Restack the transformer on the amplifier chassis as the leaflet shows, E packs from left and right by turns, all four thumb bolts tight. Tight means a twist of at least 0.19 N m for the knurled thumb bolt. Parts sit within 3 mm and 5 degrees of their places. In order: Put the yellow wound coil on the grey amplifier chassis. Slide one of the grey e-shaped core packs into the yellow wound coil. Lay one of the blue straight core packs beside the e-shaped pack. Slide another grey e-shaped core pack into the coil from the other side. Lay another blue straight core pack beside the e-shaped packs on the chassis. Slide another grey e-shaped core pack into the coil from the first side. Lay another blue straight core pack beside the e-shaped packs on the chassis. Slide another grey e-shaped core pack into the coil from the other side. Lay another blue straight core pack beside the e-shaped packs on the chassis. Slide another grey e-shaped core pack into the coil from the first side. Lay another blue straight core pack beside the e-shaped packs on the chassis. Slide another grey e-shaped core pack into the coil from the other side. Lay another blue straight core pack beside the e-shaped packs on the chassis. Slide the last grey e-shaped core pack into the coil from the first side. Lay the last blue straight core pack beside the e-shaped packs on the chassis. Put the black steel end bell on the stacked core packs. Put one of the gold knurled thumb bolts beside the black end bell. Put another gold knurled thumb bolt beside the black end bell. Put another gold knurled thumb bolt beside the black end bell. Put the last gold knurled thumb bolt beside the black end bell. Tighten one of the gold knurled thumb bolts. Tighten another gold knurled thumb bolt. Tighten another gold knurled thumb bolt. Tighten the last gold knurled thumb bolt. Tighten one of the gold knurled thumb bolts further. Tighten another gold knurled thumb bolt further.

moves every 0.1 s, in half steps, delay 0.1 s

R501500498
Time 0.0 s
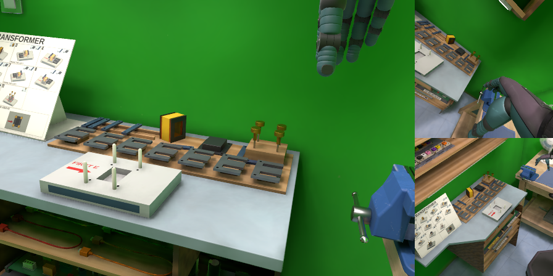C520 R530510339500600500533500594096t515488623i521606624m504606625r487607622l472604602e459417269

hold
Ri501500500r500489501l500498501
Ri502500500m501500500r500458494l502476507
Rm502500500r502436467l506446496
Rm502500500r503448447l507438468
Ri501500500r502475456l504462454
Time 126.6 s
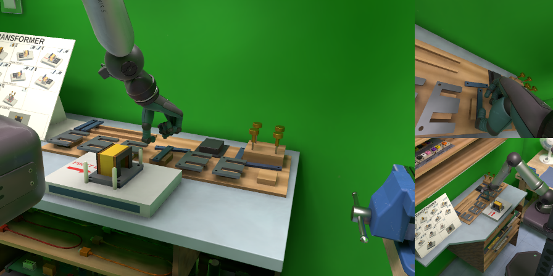C520 R475577446500600500561500580015t517526606i517568608m506543574r490540566l479539559e443448384

R497492495499450502500
R497488497499438502500
R499486497502442501500
R499488497502458501500
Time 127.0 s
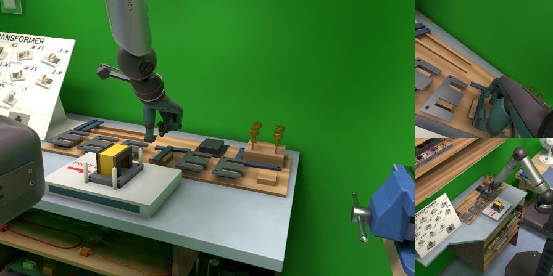C520 R474576445500600500534500594015t517526606i517568608m506543574r490540566l479539559e461446378

R499494497502476501500
hold
hold
hold
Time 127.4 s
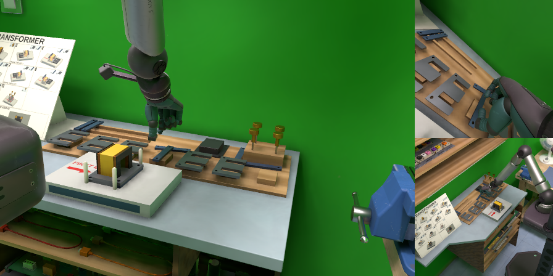C520 R474575445500600501519499598015t517526606i517568608m506543574r490540566l479539559e472447372

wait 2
Ri500500501
Rt501496506i500505508m499500507
Rt501485515i501518516m499507526
Rt501475517i504530515m499532545
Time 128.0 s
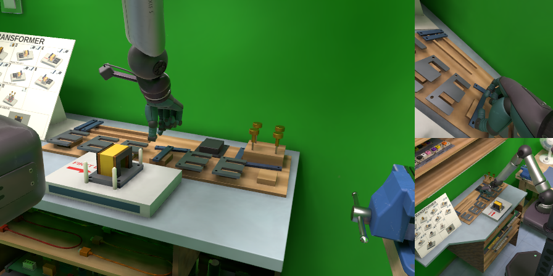C520 R474575445500600501519499598018t518524610i517571613m506543579r490540566l479539559e472448372

Rt498470511i503528508m501556542
Rt500475503i504516501m502551525
Rt497486499i503506499m500532505
Ri503503499m500515499
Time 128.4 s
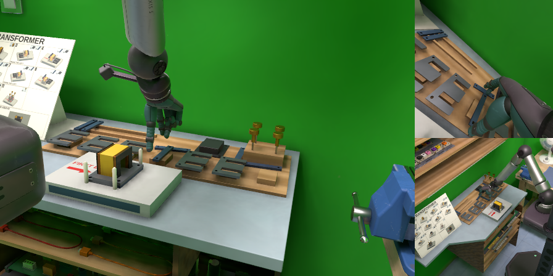C520 R474575445500600501519499598094t517491624i521604625m506596626r490540566l479539559e472448372

hold
Ri501503499m500505500
Rt500508501i499507497m498508499
hold
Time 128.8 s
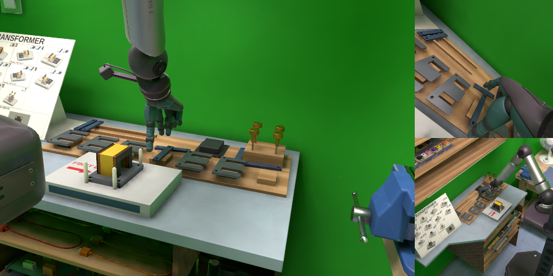C520 R474575445500600501519499598096t515488623i524604625m506606625r490540566l479539559e472448372

Ri499507497
Rm499502500
Ri500506497
Ri500506497
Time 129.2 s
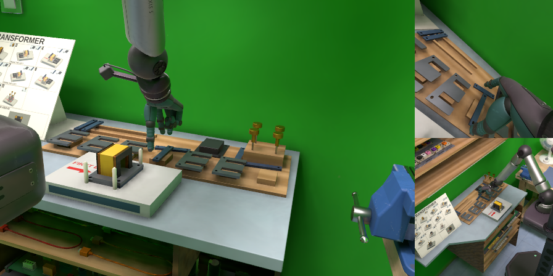C520 R474575445500600501519499598096t515496624i522609623m504613624r490540566l479539559e472448372

Ri500506497
hold
Ri500506497
hold
Ri500506497
Ri501506497
Ri501506497
Ri501506497
R501504498
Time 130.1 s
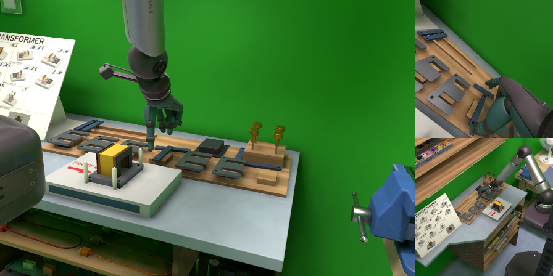C520 R474575445500600501519499598096t515496624i522614621m504613624r490540566l479539559e472448372

R499522496500502500500
R499538496
R499544496498502499500
R499538496
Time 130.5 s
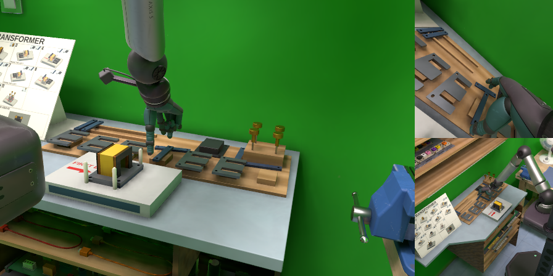C520 R474578445500600501520499598096t515496624i523618619m504613624r490540566l479539559e473450373

R501522498500502500500
hold
R501500498
hold
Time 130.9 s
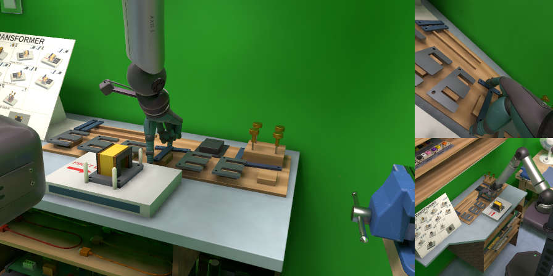C520 R474583445500600500521500598096t515496624i523618619m504613624r490540566l479539559e475454376

hold
Rt500511501m500490502
Rt500511500m500487502
Rt500510500
Rt499509500m500486502
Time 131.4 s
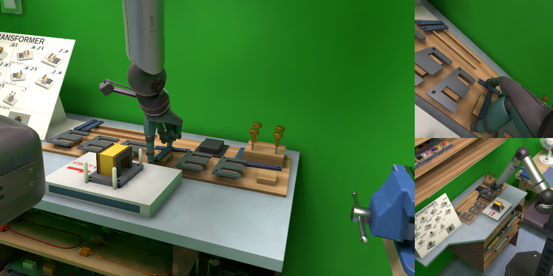C520 R474583445500600500521500598096t515502624i523618619m504608625r490540566l479539559e475454376

Rt498510501
Rt499505501m500492501
Rt500499500m500497500
Rm500497500
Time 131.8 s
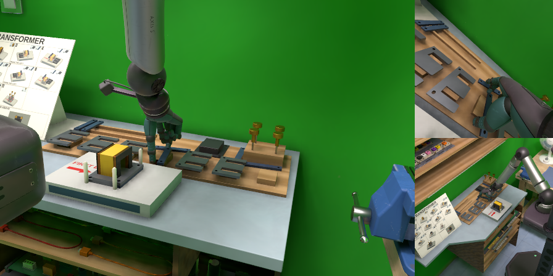C520 R474583445500600500521500598081t514511625i523618619m504595627r490540566l479539559e475454376

hold
hold
hold
hold
Rt500488500m500514499
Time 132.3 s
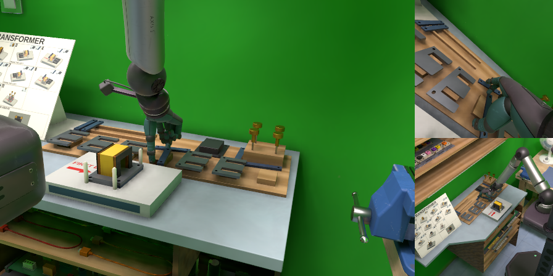C520 R474583445500600500521500598082t515508625i523618619m504593627r490540566l479539559e475454376

hold
Rm500514499
Rm500510498
Rm500507498
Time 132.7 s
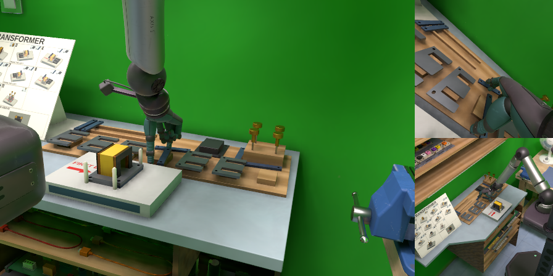C520 R474583445500600500521500598096t514497625i523618619m504606626r490540566l479539559e475454376

hold
hold
hold
hold
R502478494500496500500
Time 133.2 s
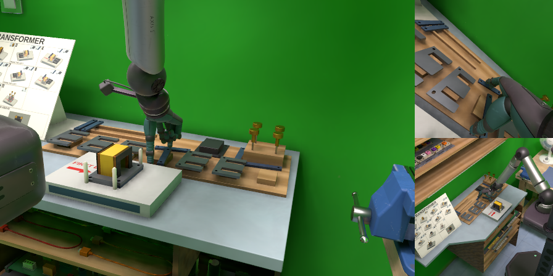C520 R474583445500600500521500598096t515496625i523618619m504613625r490540566l479539559e475454376

R503462491500490500500
R508458477500476500500
R511470468500466500500
R511484472500472500500
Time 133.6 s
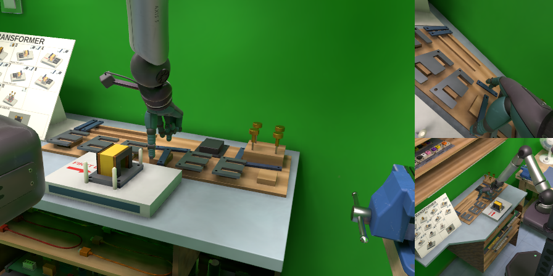C520 R475578443500600500512500599096t515496625i523618618m504613625r490540566l479539559e477451371

hold
hold
R498498499
hold
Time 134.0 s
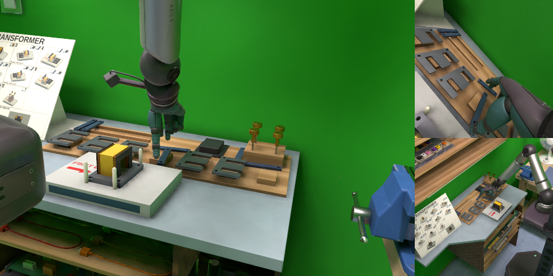C520 R476577440500600500503500600096t515496625i523618618m504613625r490540566l479539559e484451365

hold
R500510500500498500500
R499522502
R499528502502496501500
R498526499
